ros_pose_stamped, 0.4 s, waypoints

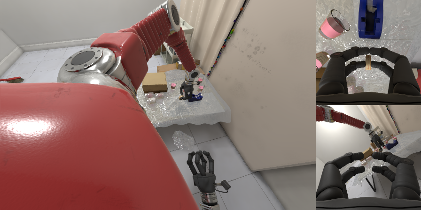R 416 141 178, 20 97 13, 80 -9 -60, 16, tips 18 -16 131, 18 16 130, -18 16 130, -18 -16 130. L 547 549 62, 2 0 -100, -3 -100 0, 0, tips 18 8 130, 18 -5 130, -18 -13 130, -18 13 131. Camera 206 71 698, 15 57 -81, 97 -25 0
right_pose: {position: {x: 0.4163, y: 0.1408, z: 0.1781}, orientation: {x: -0.618, y: -0.233, z: -0.401, w: 0.635}}
right_gripper: {position: 0.0162}
right_thumb: {thumb_x: 0.0184, thumb_y: -0.0161, thumb_z: 0.1306}
right_index: {index_x: 0.0184, index_y: 0.0161, index_z: 0.1304}
right_middle: {middle_x: -0.0184, middle_y: 0.0161, middle_z: 0.1304}
right_ring: {ring_x: -0.0184, ring_y: -0.0160, ring_z: 0.1304}
left_pose: {position: {x: 0.5473, y: 0.5495, z: 0.0621}, orientation: {x: -1.000, y: 0.015, z: -0.008, w: 0.000}}
left_gripper: {position: 0.0000}
left_thumb: {thumb_x: 0.0184, thumb_y: 0.0082, thumb_z: 0.1300}
left_index: {index_x: 0.0184, index_y: -0.0048, index_z: 0.1301}
left_middle: {middle_x: -0.0184, middle_y: -0.0126, middle_z: 0.1304}
left_ring: {ring_x: -0.0184, ring_y: 0.0129, ring_z: 0.1309}

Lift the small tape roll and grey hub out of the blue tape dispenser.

right_gripper: {position: 0.0165}
right_thumb: {thumb_x: 0.0184, thumb_y: -0.0163, thumb_z: 0.1306}
right_index: {index_x: 0.0184, index_y: 0.0157, index_z: 0.1305}
right_middle: {middle_x: -0.0184, middle_y: 0.0157, middle_z: 0.1305}
right_ring: {ring_x: -0.0184, ring_y: -0.0156, ring_z: 0.1305}
left_pose: {position: {x: 0.5533, y: 0.5494, z: 0.0392}, orientation: {x: -0.996, y: 0.009, z: 0.084, w: 0.001}}
left_thumb: {thumb_x: 0.0184, thumb_y: 0.0068, thumb_z: 0.1294}
left_index: {index_x: 0.0184, index_y: -0.0026, index_z: 0.1291}
left_middle: {middle_x: -0.0184, middle_y: -0.0089, middle_z: 0.1287}
left_ring: {ring_x: -0.0184, ring_y: 0.0097, ring_z: 0.1286}
